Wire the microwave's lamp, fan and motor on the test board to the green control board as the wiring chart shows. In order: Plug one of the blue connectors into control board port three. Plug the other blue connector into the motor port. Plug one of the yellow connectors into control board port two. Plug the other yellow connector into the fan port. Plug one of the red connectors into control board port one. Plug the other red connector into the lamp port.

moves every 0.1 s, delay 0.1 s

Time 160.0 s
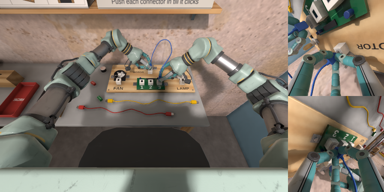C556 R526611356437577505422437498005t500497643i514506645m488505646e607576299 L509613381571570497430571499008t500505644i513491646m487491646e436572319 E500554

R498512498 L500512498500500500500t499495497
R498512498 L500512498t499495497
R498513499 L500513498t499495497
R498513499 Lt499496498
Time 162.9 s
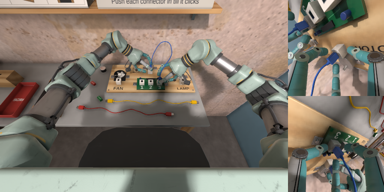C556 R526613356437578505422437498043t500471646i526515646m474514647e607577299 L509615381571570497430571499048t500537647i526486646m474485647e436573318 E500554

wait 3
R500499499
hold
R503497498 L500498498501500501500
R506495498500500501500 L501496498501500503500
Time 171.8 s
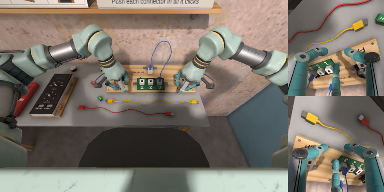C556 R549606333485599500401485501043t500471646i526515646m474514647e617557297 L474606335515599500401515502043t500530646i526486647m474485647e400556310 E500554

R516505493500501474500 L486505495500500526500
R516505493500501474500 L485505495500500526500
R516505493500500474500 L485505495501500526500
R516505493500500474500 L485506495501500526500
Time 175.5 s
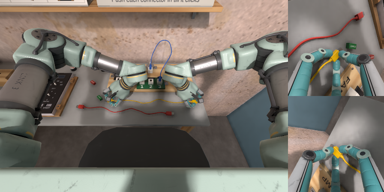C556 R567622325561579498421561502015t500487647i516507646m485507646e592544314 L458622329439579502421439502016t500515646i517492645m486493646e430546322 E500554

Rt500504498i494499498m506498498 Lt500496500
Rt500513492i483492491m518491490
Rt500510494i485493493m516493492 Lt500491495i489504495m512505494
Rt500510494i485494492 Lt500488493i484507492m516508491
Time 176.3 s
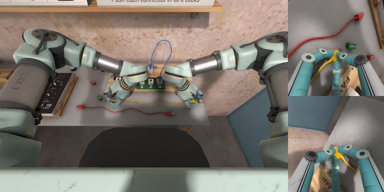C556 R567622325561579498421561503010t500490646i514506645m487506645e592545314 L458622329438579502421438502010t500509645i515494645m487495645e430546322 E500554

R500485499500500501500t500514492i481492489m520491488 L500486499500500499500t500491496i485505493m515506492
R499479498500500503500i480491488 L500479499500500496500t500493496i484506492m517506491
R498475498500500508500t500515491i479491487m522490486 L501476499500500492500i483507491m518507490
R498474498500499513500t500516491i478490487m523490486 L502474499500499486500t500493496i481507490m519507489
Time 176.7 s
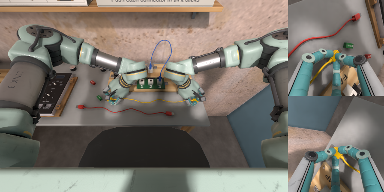C556 R567618325560580498420560502010t500491646i514506645m487506645e593542313 L458618328440580502420440502008t500506644i515494645m488495645e429544321 E500554

R497474499500499518500t500516490i477490486m524490485 L506475500499499482500t500493496i480507489m520508488
R496477499500499522500t500517489i476489485m524489484 L512477502499499478500t500492495i479507488m521508487
R495480499500500524500t500518489i476489484m525489483 L520480505500500476500i478508487m522508486
R494484498500500524500t500518488i475488483m526488482 L529483508500500475500t500491495m524508485
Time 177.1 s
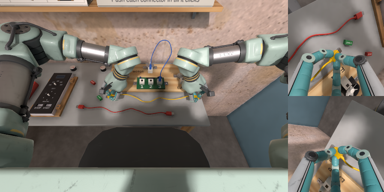C556 R565611325543590499410543502009t500491645i514506645m487505645e603539308 L461611329456590501410456502007t500505643i515494645m488495645e420541319 E500554

R493487498501500524500 L536486510500500475500t500491495i476509486m525509484
R492489498501500524500t500520487i473488482m528487481 L540488512500500475500i475509485m526509483
R492490498501500524500i472487481m529487480 L542489512500500474500t500491494i474509483m527510482
R492490498500500524500t500521486i471487480m529487479 L542490512500499474500t500490494i473509483m528510481
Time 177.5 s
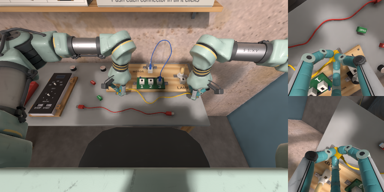C556 R563608325522598500402522502009t500491645i514506645m487505645e614542299 L471607332479598501402479502006t500504643i515494645m488495645e415545317 E500554

R491490498500500524500 L542491512500499474500t500489493i472510481m528510479
R491491498500500524500 L542493512500499475500i471510480m529510478
R491492498500499524500 L542495512500500474500t500489493i470510479m530511477
R492493497500499524500 L543497512500500474500m531511477
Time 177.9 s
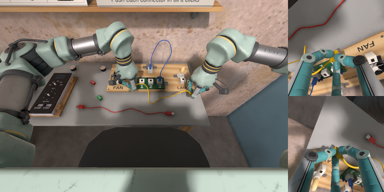C556 R559605325493600500400493502009t500491645i514505645m487505645e623547291 L487605336510600500400510501006t500504643i515494644m488495645e414553317 E500554

R492494498500500524500 L542498513500500474500i469511478
R491494498500500523500 L542498513500500475500
R492495500501500522500 L537499517500500476500
R493495502501500519500 L531501524500500477500t500490494m532510476
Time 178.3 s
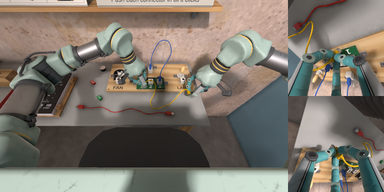C556 R556603324468595500405468501009t500491645i514505645m487505645e629553283 L502604340536593499407536502005t500504643i515494644m488495645e416564316 E500554

R496496507501500516500 L521503531500499480500i468510477
R497497514500500514500 L512505536501499484500
R499498518500500511500 L504505534501499488500t500491495
R499499518500500509500 L501504527501500492500
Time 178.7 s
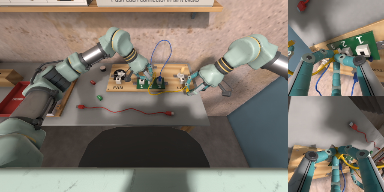C556 R554602327451587501413451501009t500491645i514505645m487505645e632557278 L509605350555584499416555501005t500504643i515494644m488495645e419573315 E500554

R499499513500500506500 L499502517t500492495m532510475
R499499507 Li467510476
Ri471488480m530488478
hold
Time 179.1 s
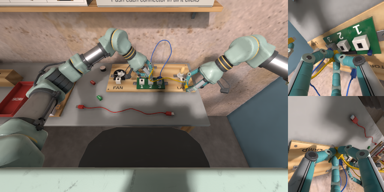C556 R554602331446584500416446501009t500491645i514505645m487505645e632559278 L510606356559581499419559501005t500504643i515494644m488495645e420575315 E500554

L499499499t500493496i468510477
hold
Li467510476m533510475
Lt500494497
Lm533509475
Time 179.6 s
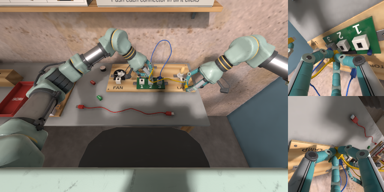C556 R554602332446584501416446501009t500491645i514505645m487505645e632559278 L510606356559581499419559501005t500504643i515494644m488495645e420575315 E500554

L499499499i467509476
L498500500
L497502500t500494497
L497504500500499500500t500495497
L497505500
L498506499
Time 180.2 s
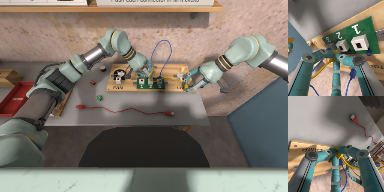C556 R554602332446584501416446501009t500491645i514505645m487505645e632559278 L509607356559581499419559501006t500504643i515494644m488495645e420576315 E500554

L499506499t500496498
L499505499m533508475
L499504499
Li468508477
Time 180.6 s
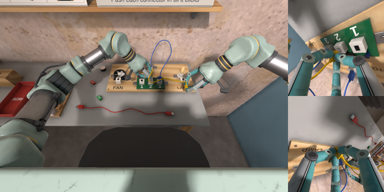C556 R554602332446584501416446501009t500491645i514505645m487505645e632559278 L509609357559581500419559501006t500504643i514494644m488495645e420577314 E500554

Lt500497499
hold
Li467508477
hold
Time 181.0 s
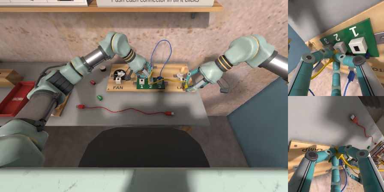C556 R554602332446584501416446501009t500491645i514505645m487505645e632559278 L509609357559581500419559501006t500504643i514494644m488495645e420577314 E500554

Lt500498499
Lm534508475
hold
L499503499t500499500
L499506499
Ri470489480m531489478 L500510499i467508476
L500511499
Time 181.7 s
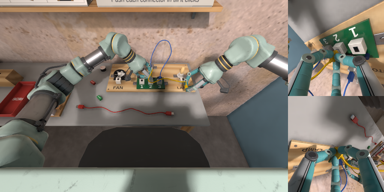C556 R554602332446584501416446501009t500491645i514506645m487505645e631559278 L509610357559581500419559501006t500504643i514493644m488495645e420577314 E500554

L500513499
L500513499
hold
Lt500486489i474515482m527515479
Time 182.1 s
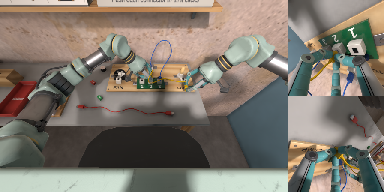C556 R554602332446584501416446501009t500491645i514506645m487506645e632559279 L509611357560580500420560501006t500503643i515492644m488494645e420578314 E500554

L501505499
L501502498
L501499498t500487491i473513482m527514480
L500496498
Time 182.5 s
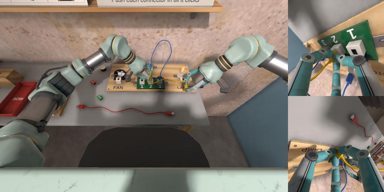C556 R554602332446584501416446501009t500491645i514506645m487506645e632559279 L509612357559580500420559501005t500502641i515494644m489495644e420579314 E500554

Lt500487491
hold
hold
Lt500492495i482507491m518508490
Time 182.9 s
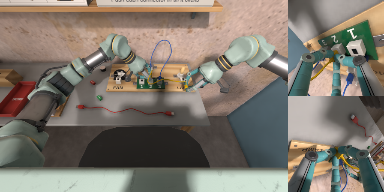C556 R554602332446584501416446501009t500491645i514506645m487506645e632559278 L509612357559581500419559501005t500503642i515494644m488495644e420578314 E500554

Lt500498499i497501499m503501499
Lt500501500i501499500m499499500
Lt500502500i502499500m498499500
Lt500503499i502498499m498498499
Lt500510501i505496500m495496500
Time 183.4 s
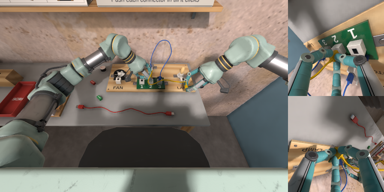C556 R554602332446584501416446501009t500491645i514506645m487506645e632559278 L509611357559581500419559501009t500505643i517494645m486495645e420578314 E500554

Lt500523503i512491502m488491501
Li510492502m490493501
Lt500513502i505495501m493495501
Lt500505502i500499501
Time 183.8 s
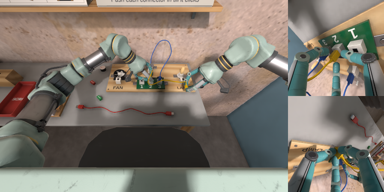C556 R554602332446584501416446501009t500491645i514506645m487506645e631559278 L509611357559581500419559501037t500524645i526486646m477488646e420578314 E500554

Lt500506503
Lt500506502
L496500499t500507502i499500500
L493498499500500499500t500508502
L488494497500500498500
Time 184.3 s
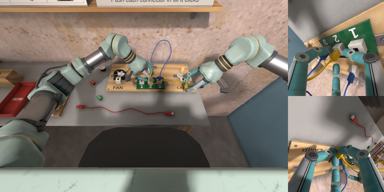C556 R554602332446584501416446501009t500491645i514506645m487506645e631559278 L509611357559581500419559501041t500526646i526485647m474486646e420578314 E500554

L482489494t500509502
R496498499 L476484488t500509502
R491498499t500520487i469489479 L470481479500500501500t500508502
R482498499 L469479468500500505500t500504501
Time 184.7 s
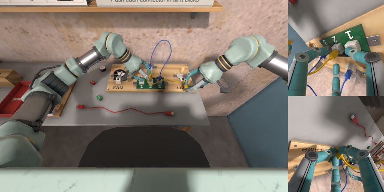C556 R554602332446584501416446501009t500491645i514506645m487506645e631559278 L504608355560580500420560501046t500534648i526485647m474486646e416577312 E500554

R468498499 L469481457500500510500t500497499
R454499499501500501500 L467485451500501514500t500495499
R443499501501500502500e472508534 L461490453499501516500t500495499
R438500502500500503500e467510537 L452493461499501515500
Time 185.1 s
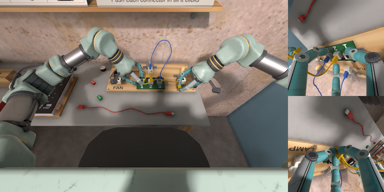C556 R544602332445584501416445501009t500491645i514506645m487506645e628560283 L494602342552586500414552501045t500532647i526485647m474486646e406573310 E500554

R437500503500500504500e464510537 L442494471499500513500
R437501504500500505500 L434494479500500511500
R438500505500501505500 L430494483500500510500
R439500505500501505500 L429494485500500509500
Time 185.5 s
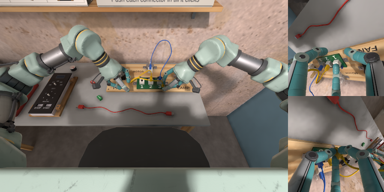C556 R525602334442581501419442501009t500491645i514506645m487506645e618563294 L476601334539592500408539501044t500530647i526485647m474486646e394566304 E500554

R439500505500500505500 L431494485499500509500
R438501506500500506500 L436495487499500508500
R435501508500500506500 L443495488499500508500
R433501509500501506500 L451496490500500507500
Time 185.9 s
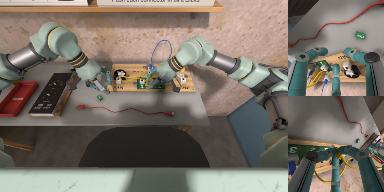C556 R505603336438578500422438501009t500491645i514506645m487506645e606568304 L454600330530595500405530501044t500530647i526485647m474486646e380560293 E500554

R432501510501501506500 L457496491500501506500
R432501511501501507500 L462496492500500505500
R434501513501500507500 L466496492500500505500
R441502518500500506500t500519488m532489478 L470497493500500504500
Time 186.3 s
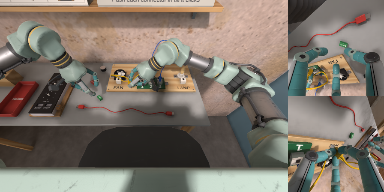C556 R484604340433574501426433502009t500491645i514506645m487506645e589572312 L440599327524597500403524501044t500530647i526485647m474486646e373556285 E500554

R453503526500500505500 L477497494
R468505534500501504500 L484497496500500502500
R483506539500501504500
R494506538
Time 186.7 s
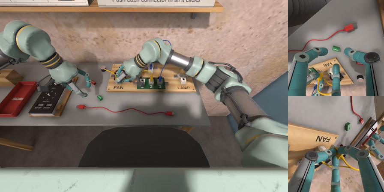C556 R469605349429570501430429502009t500491645i514506645m487506645e574575316 L433599326522598500402522501044t500530647i526485647m474486646e369554279 E500554

R499505530
R501503520501500501500t500522486i472486480m529485479
R501500510501500501500
hold
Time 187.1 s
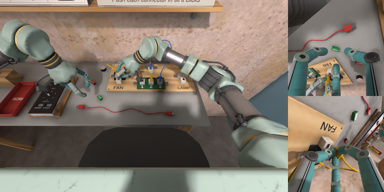C556 R468607358427569501431427502009t500491645i514506645m487506645e568575317 L432598326521598500402521501044t500530647i526485647m474486646e369554279 E500554

hold
R501499499
L501499499
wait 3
R502499498 L502498499
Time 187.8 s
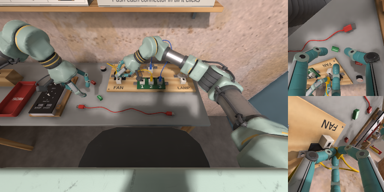C556 R468607359427568501432427502008t500491646i514505645m487505645e567575317 L432599326521598500402521501044t500530647i526485647m474486646e369554279 E500554

hold
hold
R502498499
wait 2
R501499499500500499500
R501500500
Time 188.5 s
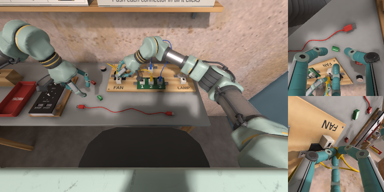C556 R468607359427568501432427502008t500491646i514505645m487505645e568575317 L432598326521598500402521501044t500530647i526485647m474486646e369554279 E500554

R500502500500500498500
R500504500
R500506500
R501507499
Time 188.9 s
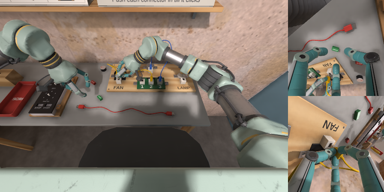C556 R468608359428570501430428502008t500491646i514505645m487505645e567574317 L432598326521598500402521501044t500530647i526485647m474486646e369554279 E500554

R501507499
R501506498
R501505498
hold
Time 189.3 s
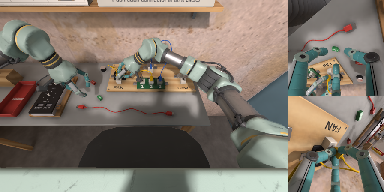C556 R468610360428570501430428502008t500492645i514505645m487505645e566576317 L432598326521598500402521501044t500530647i526485647m474486646e369554279 E500554

hold
hold
hold
Rt500505495
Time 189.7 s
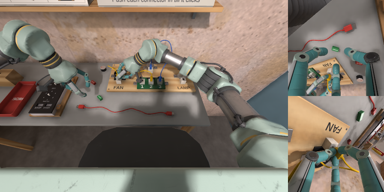C556 R468611360428570501430428502008t500492646i514506645m487505645e566576317 L432598326521598500402521501044t500530647i526485647m474486646e369554279 E500554

Rt500492498i482491489m519491489
Rt500492498
Rt500491498i481495490m519494490
Rt500488501
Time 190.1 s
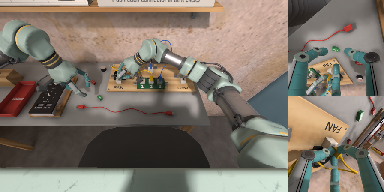C556 R468610360428570501430428502010t500488644i514503644m487502645e566576317 L432598326521598500402521501044t500530647i526485647m474486646e369554279 E500554

Rt500493502
hold
hold
hold
hold
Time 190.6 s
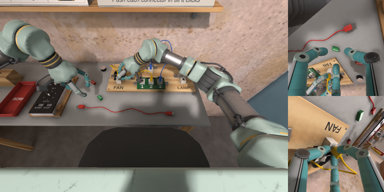C556 R468610360428569501431428502018t500476645i514503644m487502645e566576317 L432598326521598500402521501044t500530647i526485647m474486646e369554279 E500554

R501505499
R501508499
R501511499
R501513498
R501513498
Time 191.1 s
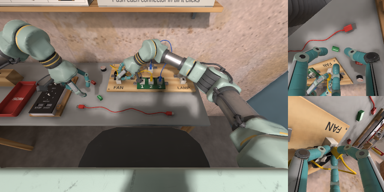C556 R468611360428569501431428502018t500476645i514504644m487503645e566576317 L432598326521598500402521501044t500530647i526485647m474486646e369554280 E500554

R501513498
hold
R501508499
R501505499
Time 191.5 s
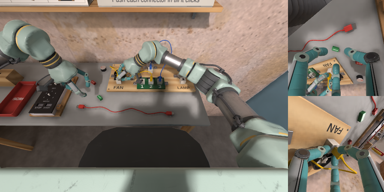C556 R468612360428569501431428501018t500476645i514505644m487504645e566577317 L432598326521598500402521501044t500530647i526485647m474486646e369554280 E500554

R501502499
R502500498
R502498498
R502498498
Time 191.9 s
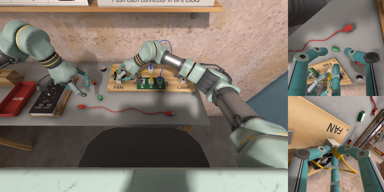C556 R468612360428569501431428501018t500476645i514505644m487504645e566577317 L432598326521598500402521501044t500530647i526485647m474486646e369554280 E500554

hold
hold
hold
Rt500494502i514513503m485513502
Rt500492501i517515502m482516501
